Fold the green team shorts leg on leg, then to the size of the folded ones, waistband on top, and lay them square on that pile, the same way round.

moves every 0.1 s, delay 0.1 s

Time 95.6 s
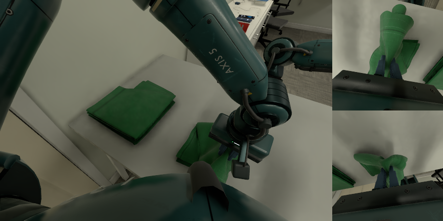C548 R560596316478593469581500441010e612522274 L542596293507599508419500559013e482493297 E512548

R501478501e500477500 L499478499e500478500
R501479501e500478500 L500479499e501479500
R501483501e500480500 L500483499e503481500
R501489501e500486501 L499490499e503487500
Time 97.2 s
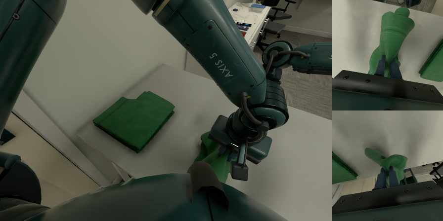C548 R560597316478593469581500441009e612522275 L542598293507599508419500559013e483493297 E512548

R501495501e500496500 L499495499e500496500
R501496501e501496499 L499496499e500497500
R501496501e500497500 L499497498
Re500498500 L499498498
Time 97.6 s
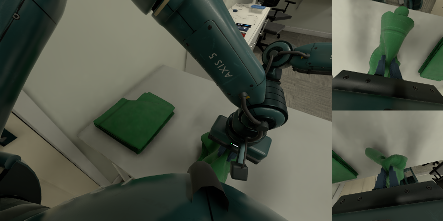C548 R560597316478593469581500441009e612522275 L542598293507599509419500559013e483493297 E512548

L499498499
hold
hold
hold
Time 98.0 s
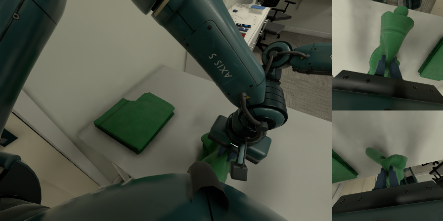C548 R560598316478593469581500441009e612522275 L542598293507599509419500559013e483494297 E512548

hold
hold
hold
hold
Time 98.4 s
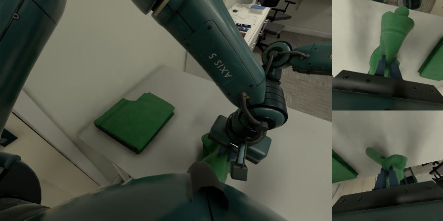C548 R560597316478593469581500441009e612522275 L542598293507599509419500559013e483494297 E512548

hold
R499495502501501500500 L498495500500501502500e496501503
R497491504502502501500 L496491501e492501506
R496489505 L495489502500501502500e490500507
